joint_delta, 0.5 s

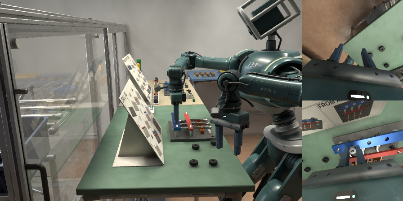R joints 96 25 -96 102 -85 86 77, 427 -55 96, 0 0 -100, 0 -100 0, 20. L joints 82 97 -73 128 96 -97 -110, 297 402 133, 0 0 -100, 62 -79 0, 56. Torso joints 370. Base. Camera 505 1224 493, 3 -97 -24, -100 -2 -4

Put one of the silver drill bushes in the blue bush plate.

R489499492500487490501480 B500500500
